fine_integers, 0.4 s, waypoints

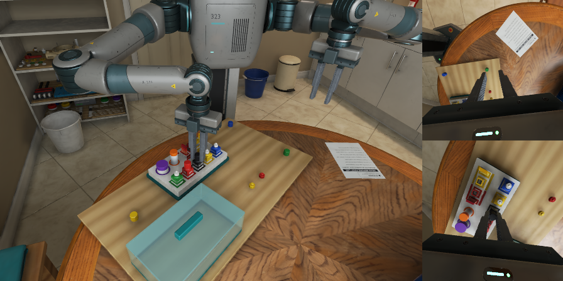R 527 -175 849, 0 -1 -100, 53 85 -1, 20. L 481 225 1010, 0 0 -100, 77 64 0, 36. Camera 1129 -252 1382, -78 15 -61, 17 99 3
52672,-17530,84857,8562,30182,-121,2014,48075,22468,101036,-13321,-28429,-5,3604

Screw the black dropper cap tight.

52660,-17475,84816,21403,23067,14,3412,48071,22481,101025,-13317,-28427,-15,3604
